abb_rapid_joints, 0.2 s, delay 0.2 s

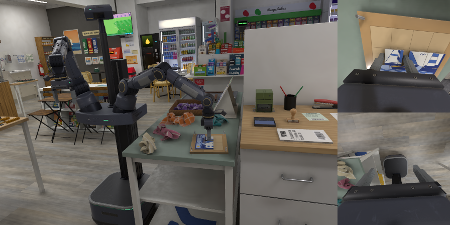R joints -46 35 -18 83 -7 74 33, 446 5 306, 0 0 -100, 0 -100 0, 110. L joints 63 53 -31 56 24 57 10, 192 761 25, 0 0 -100, 99 15 1, 57. Torso joints 558. Base. Camera 1470 976 576, -90 -32 -28, -31 95 -8
T_ROB_R: MoveAbsJ [-46.5,35.3,-17.8,82.9,-7.2,73.8,33.5], vmax, fine, tool0;
T_ROB_R: g_MoveTo 110.0;
T_ROB_L: MoveAbsJ [62.9,52.6,-30.7,55.8,24.4,56.7,9.8], vmax, fine, tool0;
T_ROB_L: g_MoveTo 56.9;
Set_torso [558.1];
Set_base [0.0,0.0,0.0];

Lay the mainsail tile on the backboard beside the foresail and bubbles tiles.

T_ROB_L: MoveAbsJ [67.6,49.3,-25.1,59.8,29.5,53.6,2.1], vmax, fine, tool0;
Set_base [0.2,0.0,0.0];
